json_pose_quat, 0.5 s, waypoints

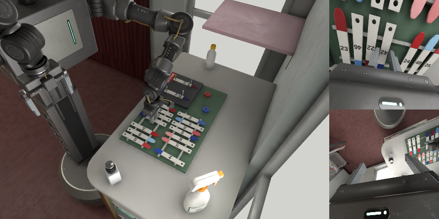R 340 -160 404, 0 0 -100, 0 100 0, 110. L 439 198 32, 0 0 -100, 17 -99 0, 26. Base. Camera 908 -328 952, -39 51 -77, 78 63 2
{"right": {"position": [0.340, -0.160, 0.404], "rotation": [0.000, 0.000, -1.000, 0.000], "gripper": 0.110}, "left": {"position": [0.439, 0.198, 0.032], "rotation": [0.001, 0.996, 0.084, 0.000], "gripper": 0.026}, "base": [0.000, 0.000, 0.000]}

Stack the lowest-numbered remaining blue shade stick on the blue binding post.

{"left": {"position": [0.439, 0.198, 0.031], "gripper": 0.021}}
